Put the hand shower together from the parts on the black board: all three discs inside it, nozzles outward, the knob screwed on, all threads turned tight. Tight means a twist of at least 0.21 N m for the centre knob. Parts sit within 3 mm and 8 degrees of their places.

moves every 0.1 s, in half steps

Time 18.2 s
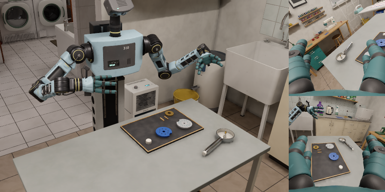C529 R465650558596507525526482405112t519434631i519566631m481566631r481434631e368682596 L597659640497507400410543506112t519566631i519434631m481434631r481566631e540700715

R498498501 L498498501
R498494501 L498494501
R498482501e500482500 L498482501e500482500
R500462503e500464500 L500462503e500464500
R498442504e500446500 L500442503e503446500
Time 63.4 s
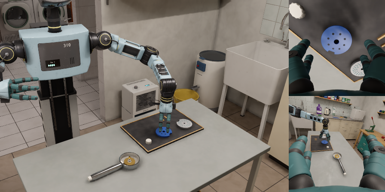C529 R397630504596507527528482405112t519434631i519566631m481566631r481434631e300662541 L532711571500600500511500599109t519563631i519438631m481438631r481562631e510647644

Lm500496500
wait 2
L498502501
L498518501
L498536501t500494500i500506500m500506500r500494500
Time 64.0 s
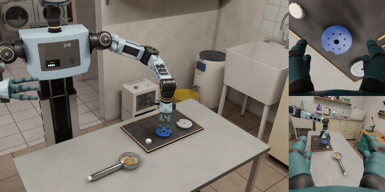C529 R397630504596507527528482405112t519434631i519566631m481566631r481434631e300662541 L532712571500600500511500599112t519566631i519434631m481434631r481566631e510647644

L498548501t500487500i500512500m500512500r500488500
L498552501t500488500i500512500m500512500r500488500
L498550501t500499501i500502501m500503501r500497501
L500544500t500495501i500508501m500509501r500491501
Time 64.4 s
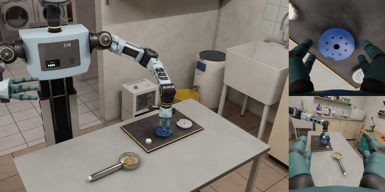C529 R397630504596507527528482405112t519434631i519566631m481566631r481434631e300662541 L532719571500600500511500599094t519554631i519445632m481445631r481555631e509650643

L498532501500500500500t500489500i500509500m500510500r500490500
Lt500491499i500509499
Lt500491499i500508499m500509499r500491499
Lt500497499i500509499m500508499r500492499
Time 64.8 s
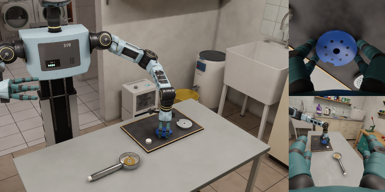C529 R397630504596507527528482405112t519434631i519566631m481566631r481434631e300662541 L532723571500600500511500599077t519546631i519452632m481453632r481546632e508652642

Lt500498500i500502500m500502500r500499500
Lt500495500i500507500m500507500r500494500
Lt500492500i500510500m500510500r500490500
L498496501
L498478501
L497454500
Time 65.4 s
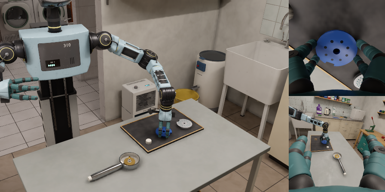C529 R397630504596507527528482405112t519434631i519566631m481566631r481434631e300662541 L532722571500600500511500599074t519544631i519454631m481455631r481544631e508652642

L494426495500506500500
L487412485500518500500
L470428462500540500500
L455454441500562500500
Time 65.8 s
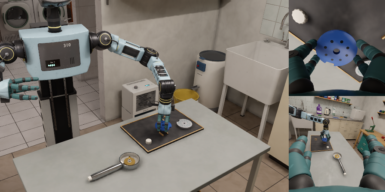C529 R397630504596507527528482406112t519434631i519566631m481566631r481434631e300662541 L530711568500600500522500598074t519544631i519454631m481455631r481544631e510648642

L442478423500578500500
L435492414500586500500
L431496411500590500500
L430498410500592500500
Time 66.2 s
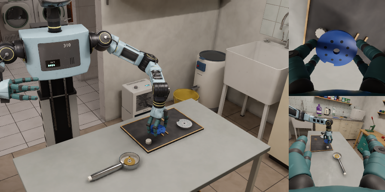C529 R397630504596507527528482405112t519434631i519566631m481566631r481434631e300662541 L521710555500600500561500579074t519544631i519454631m481455631r481544631e509653632

L430496410499592498500
L430496410499592498500
L430496410499592498500
L430498410500592500500
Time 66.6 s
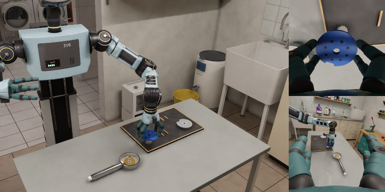C529 R397630504596507527527482405112t519434631i519566631m481566631r481434631e300662541 L511710541500600501591500542074t519544631i519454631m481455631r481544631e506656619

L430498410498592501500
L430498410498592501500
L430500410497592500500
L430502410497590500500
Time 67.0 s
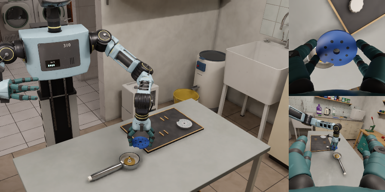C529 R397630504596507527527482405112t519434631i519566631m481566631r481434631e300662541 L500710527499600501600501495074t519544631i519454631m481455631r481544631e501656605

L429512408499584498500
L430520410499576498500
L439524423499562498500
L454524439497546500500
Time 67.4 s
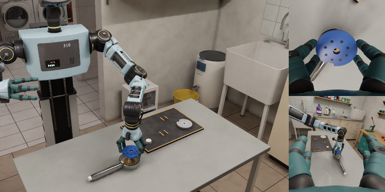C529 R397630504596507527527482405112t519434631i519566631m481566631r481434631e300662541 L490713514500600501590501457074t519544631i519454631m481455631r481544631e493654591

L472516464
L486510483497514500500
hold
hold
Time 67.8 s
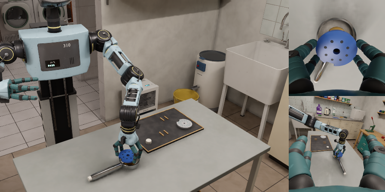C529 R397630504596507527528482405112t519434631i519566631m481566631r481434631e300662541 L488715510500600500586500449074t519544631i519454631m481455631r481544631e489654587

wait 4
L502498503
hold
hold
hold
L501498504
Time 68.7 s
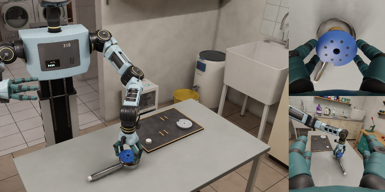C529 R397630504596507527528482405112t519434631i519566631m481566631r481434631e300662541 L488715510500600500586500449074t519544631i519454631m481455631r481544631e489654587

L503500508
L503502510
L505504514
L505504514
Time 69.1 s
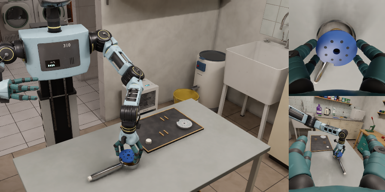C529 R397630504596507527528482405112t519434631i519566631m481566631r481434631e300662541 L488715511500600500586500449074t519544631i519454631m481455631r481544631e489654588

L506504515
L506506515
L505506514
L503508510
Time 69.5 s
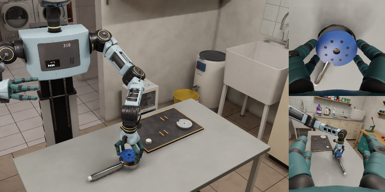C529 R397630504596507527528482405112t519434631i519566631m481566631r481434631e300662541 L489716513500600500586500449074t519544631i519454631m481455631r481544631e491655590

L503510508
L501512504
L501514504
L500514503
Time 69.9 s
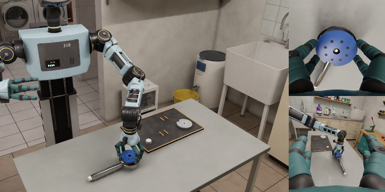C529 R397630504596507527528482405112t519434631i519566631m481566631r481434631e300662541 L489718514500600500586500449074t519544631i519454631m481455631r481544631e491656590

L500514503
L500512503
L500508503
hold
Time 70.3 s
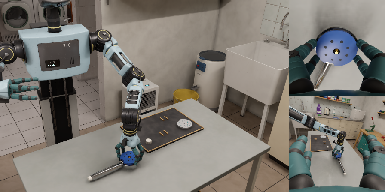C529 R397630504596507527528482405112t519434631i519566631m481566631r481434631e300662541 L489720514500600500586500449074t519544631i519454631m481455631r481544631e490656590

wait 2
Lt500497500i500505500m500505500r500496500
Lt500499500i500499500m500499500r500499500
Lt500502500i500498500m500498500r500502500
Lt500504500i500496500m500496500r500504500
Lt500507500i500495500m500495500r500507500
Lt500507500i500495500m500494500r500507500
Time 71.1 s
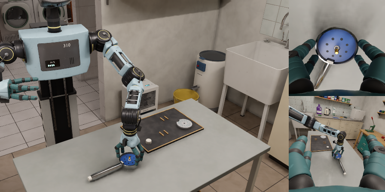C529 R397630504596507527528482405112t519434631i519566631m481566631r481434631e300662541 L489720514500600500586500449085t519550631i519449631m481450631r481549631e490656590

Lt500503500i500498500m500497500
Lm500499500r500502500
L500486503t500499500i500501500m500501500r500499500
L500466503r500499500
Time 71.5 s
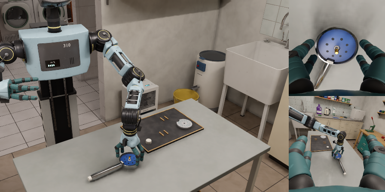C529 R397630504596507527528482405112t519434631i519566631m481566631r481434631e300662541 L489720514500600500586500449087t519552631i519448631m481448631r481552631e490656590

L509446513500496500500t500504500i500496500m500496500r500504500
L528432532500484500500
L557438562500468500500
L585458594500448500500e566492588
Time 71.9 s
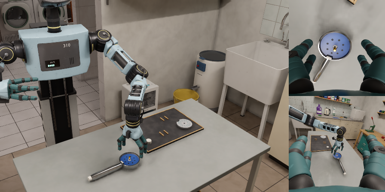C529 R397630504596507527528482405112t519434631i519566631m481566631r481434631e300662541 L494711518500600500591500457095t519555631i519445631m481445631r481555631e495655594

L609478621501434502500e571494612
L623490636501424502500
L629496641501420502500
L630498643501420502500
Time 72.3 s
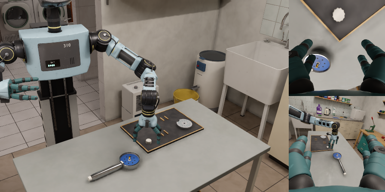C529 R397630504596507527528482406112t519434631i519566631m481566631r481434631e300662541 L511709537500600499600500494095t519556631i519444631m481444631r481555631e505654612

L630498643503420500500
L630498643503420500500
L630498643503420500500
L629500641502422499500
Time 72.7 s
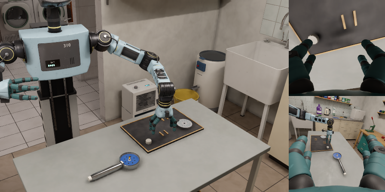C529 R397630504596507527528482406112t519434631i519566631m481566631r481434631e300662541 L529709556499600500595501530095t519556631i519444631m481444631r481555631e510650630

L629502641502424499500
L629504641502428499500
L623506636500434500500
L613508626500442500500
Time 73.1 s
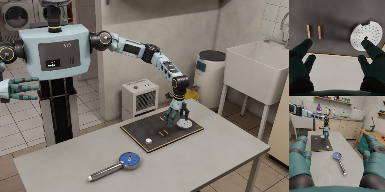C529 R397630504596507527528482406112t519434631i519566631m481566631r481434631e300662541 L548710577499600500577501564095t519556631i519444631m481444631r481555631e512643643

L593508605502454499500
L570506580502466499500
L545504552502478499500
L523502528
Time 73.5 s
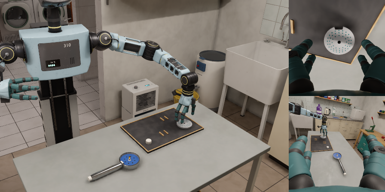C529 R398630504596507527528482406112t519434631i519566631m481566631r481434631e300662541 L561711591499600500561501579095t519556631i519444631m481444631r481555631e512640647

L509500513
hold
hold
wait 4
L494498499
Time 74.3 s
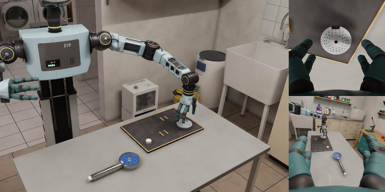C529 R397630504596507527528482406112t519434631i519566631m481566631r481434631e300662541 L562711592499600500560500580095t519556631i519444631m481444631r481555631e512640647

hold
hold
hold
hold
L498516501
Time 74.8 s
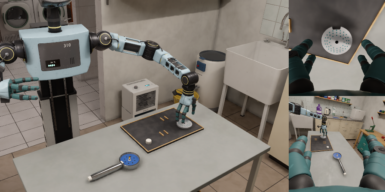C529 R397630504596507527528482406112t519434631i519566631m481566631r481434631e300662541 L562711592499600500560500580095t519556631i519444631m481444631r481555631e512640647

L498534501t500498500i500501500m500501500r500499500
L498550501t500495501i500506501m500506501r500494501
L498554501t500497500i500503500m500503500r500497500
L498550501t500496501i500506501m500506501r500495501
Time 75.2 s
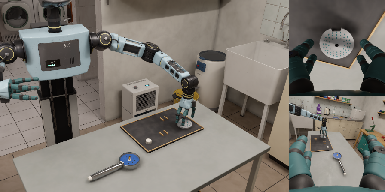C529 R397630504596507527528482405112t519434631i519566631m481566631r481434631e300662541 L562717591499600500560500580088t519552631i519448632m481448631r481552632e511643645

L498544501t500496500i500503500m500503500r500497500
L498530501499500498500t500488500i500511500m500511500r500490500
hold
Lt500496499i500509499m500509499r500491499
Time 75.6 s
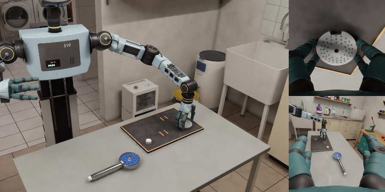C529 R397630504596507527528482405112t519434631i519566631m481566631r481434631e300662541 L562723591499600500560500580075t519545631i519454632m481454632r481546632e511645644

Lt500499500i500502500m500502500r500500499
Lt500495500i500507500m500507500r500495500
L498498501t500492500i500510500m500510500r500491500
L498482501
L497460500i500510500
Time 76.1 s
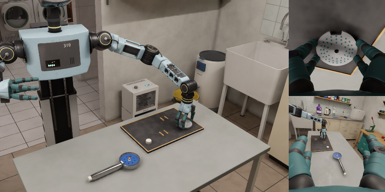C529 R397630504596507527528482405112t519434631i519566631m481566631r481434631e300662541 L562722591500600500560500580073t519544631i519455631m481455631r481544631e511645644

L492432496500496500500
L481414484500490500500
L454424454500476500500e506472505
L425448423500462500500
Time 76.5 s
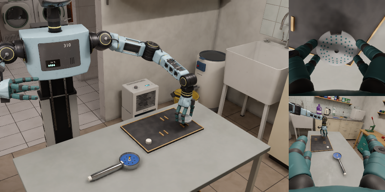C529 R397630505596507527528482406112t519434631i519566631m481566631r481434631e300662541 L559711588500600500554500584073t519544631i519455631m481455631r481544631e512641647

L401474396500450500500
L387488381500442500500
L383494375500438500500
L379496373498436501500
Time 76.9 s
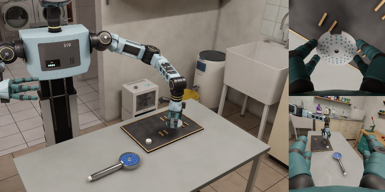C529 R398630504596507527528482405112t519434631i519566631m481566631r481434631e300662541 L545710573501600501532499595073t519544631i519455631m481455631r481544631e512644641

L379496373498436501500
L379496373498436501500
L379498373498436501500
L379498370500436500500
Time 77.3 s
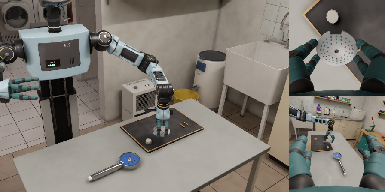C529 R397630504596507527528482405112t519434631i519566631m481566631r481434631e300662541 L525710551500600500494500600073t519544631i519455631m481455631r481544631e509653628

L378498371500436500500
L379498373500438500500
L386502380497442500500
L393510389497450500500e443514393
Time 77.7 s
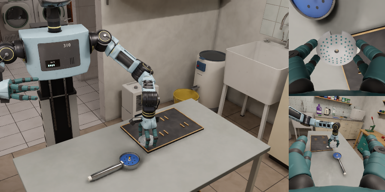C529 R397630504596507527528482405112t519434631i519566631m481566631r481434631e300662541 L507710532500600501463499593073t519544631i519455631m481455631r481544631e501658610

L404516401497458500500
L415522413499466498500
L433522430499474498500
L450520447499482498500
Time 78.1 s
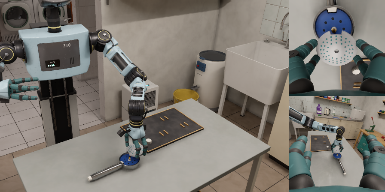C529 R397630504596507527527482405112t519434631i519566631m481566631r481434631e300662541 L496713520500600501448499586073t519544631i519455631m481455631r481544631e493659596

L471512469497490500500
hold
hold
L498500501
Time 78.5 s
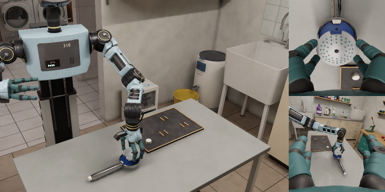C529 R397630504596507527528482405112t519434631i519566631m481566631r481434631e300662541 L492714516500600500444500583073t519544631i519455631m481455631r481544631e490659592

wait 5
L502498503
hold
hold
L500500503
L496502501
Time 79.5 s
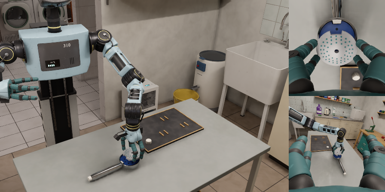C529 R397630504596507527528482405112t519434631i519566631m481566631r481434631e300662541 L492715515500600500445500583073t519544631i519455631m481455631r481544631e490660592

L492504499
L490504497
L489504495
L489504495
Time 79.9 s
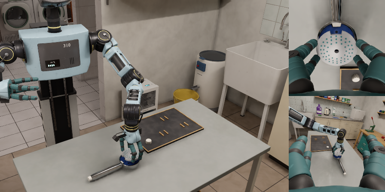C529 R397630504596507527528482405112t519434631i519566631m481566631r481434631e300662541 L491715515500600500445500583073t519544631i519455631m481455631r481544631e489660592

L490506497
L492508499
L496510501
L497512502
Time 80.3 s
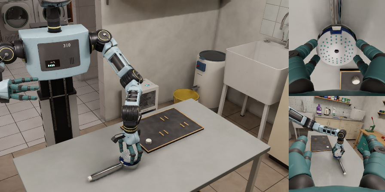C529 R397630504596507527528482405112t519434631i519566631m481566631r481434631e300662541 L490717514500600500445500583073t519544631i519455631m481455631r481544631e488660591

L500512503
L500498503
hold
hold
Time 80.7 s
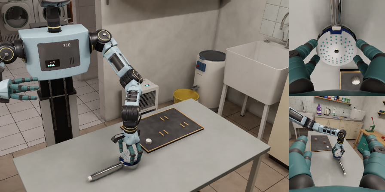C529 R397630504596507527528482405112t519434631i519566631m481566631r481434631e300662541 L490717514500600500445500583073t519544631i519455631m481455631r481544631e488660591

hold
hold
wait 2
L500496503
L500492503
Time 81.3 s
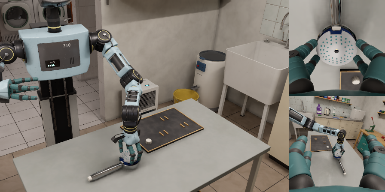C529 R397630504596507527528482405112t519434631i519566631m481566631r481434631e300662541 L490717514500600500445500583073t519544631i519455631m481455631r481544631e488660591

hold
hold
hold
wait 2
L500502503
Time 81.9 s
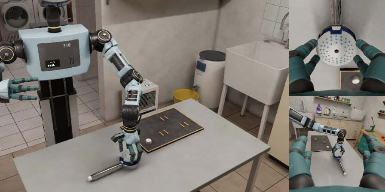C529 R397630504596507527528482405112t519434631i519566631m481566631r481434631e300662541 L490716514500600500445500583073t519544631i519455631m481455631r481544631e488660591

L498506501
L497510502
L498512501
L500512503
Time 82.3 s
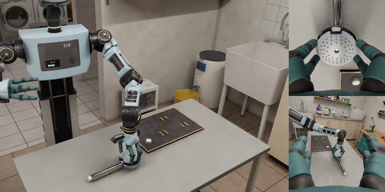C529 R397630504596507527528482405112t519434631i519566631m481566631r481434631e300662541 L489718514500600500445500583073t519544631i519455631m481455631r481544631e487660591

L500512503
L500512503
L500512503
L500510503
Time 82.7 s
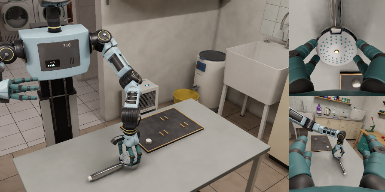C529 R397630504596507527528482405112t519434631i519566631m481566631r481434631e300662541 L489719514500600500445500583073t519544631i519455631m481455631r481544631e487661591

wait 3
Lt500497500i500505500m500505500r500496500
Lt500501500i500501500m500501500r500501500
Lt500502500i500498500m500498500r500502500
Lt500504500i500496500m500496500r500504500
Lt500507500i500493500m500493500r500506500
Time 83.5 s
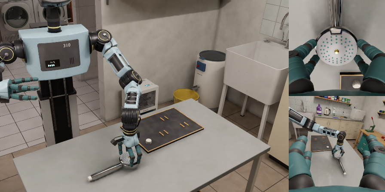C529 R397630504596507527528482405112t519434631i519566631m481566631r481434631e300662541 L489720514500600500445500583076t519546631i519453631m481454631r481546631e487661591

Li500493500m500493500r500507500
Lt499503500i500496500r500504500
Li500501500m500499500r500501500
L502488503i500502500m500502500
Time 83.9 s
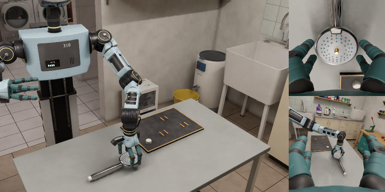C529 R397630504596507527528482405112t519434631i519566631m481566631r481434631e300662541 L489720514500600500445500583088t518552631i519448631m481447631r481552631e487661591

L502468503m500502500
L507448513500496500500t500487500i500511500m500512500r500488500
L517432530500490500500i500512500m500512500
L533436560500478500500t500487500i500512500m500512500r500488500
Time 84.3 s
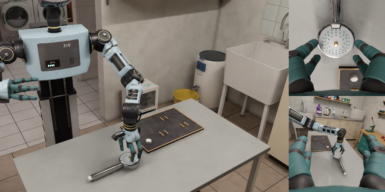C529 R397630504596507527528482405112t519434631i519566631m481566631r481434631e300662541 L490713516500600500442500582067t518541631i519458631m481457631r481542631e489660592

L556454595501464502500t500489500i500512500m500512500r500488500
L574476627501452502500t500495500i500506500m500510500r500490500
L585492646501446502500t500495500i500505500m500505500r500495500
L589504651501446502500t500499500i500502500
